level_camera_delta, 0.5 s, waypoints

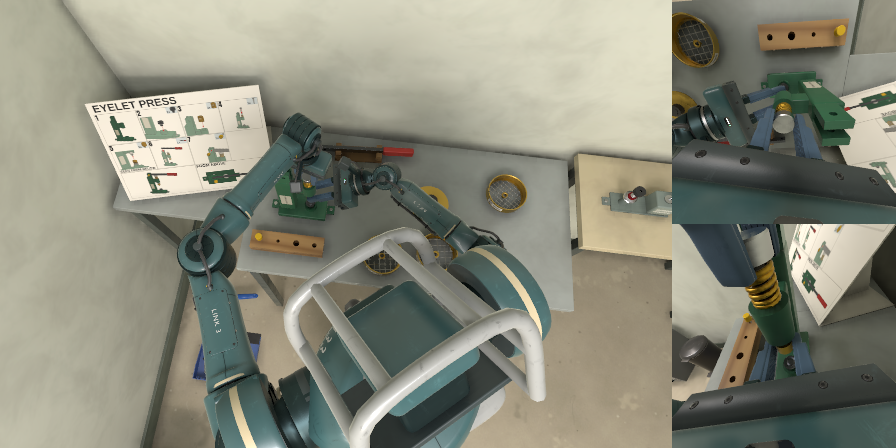R -52 1087 451, -89 45 -4, -4 0 100, 23. L -59 984 451, 0 100 0, -92 0 40, 27. Base. Camera 1999, 1 95 32, 100 -1 0

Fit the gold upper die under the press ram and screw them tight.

R500499500499500500477 L500499500500454500515 B500500500
